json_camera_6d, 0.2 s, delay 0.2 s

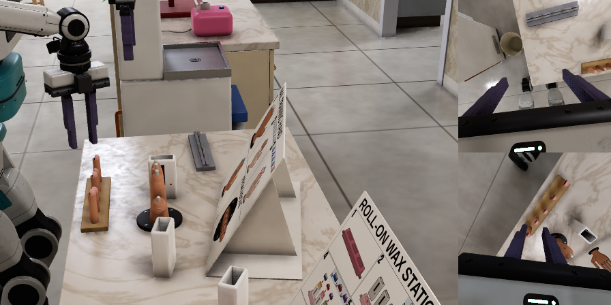R -322 -28 1536, 0 91 41, 83 -23 50, 36. L -267 -281 1875, 1 91 42, 9 42 -91, 128. Base. Camera 802, -1 -91 -42
{"right": {"position": [-0.322, -0.028, 1.536], "rotation": [-0.556, -0.342, 0.757, 0.831, -0.234, 0.505], "gripper": 0.036}, "left": {"position": [-0.267, -0.281, 1.875], "rotation": [0.996, -0.048, 0.073, 0.086, 0.416, -0.905], "gripper": 0.128}, "base": [0.000, 0.000, 0.000]}

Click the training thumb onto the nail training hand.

{"right": {"position": [-0.310, 0.032, 1.560], "rotation": [-0.176, -0.406, 0.897, 0.984, -0.086, 0.154], "gripper": 0.036}, "left": {"position": [-0.267, -0.281, 1.875], "rotation": [0.996, -0.047, 0.073, 0.086, 0.416, -0.905], "gripper": 0.128}, "base": [0.000, 0.000, 0.000]}
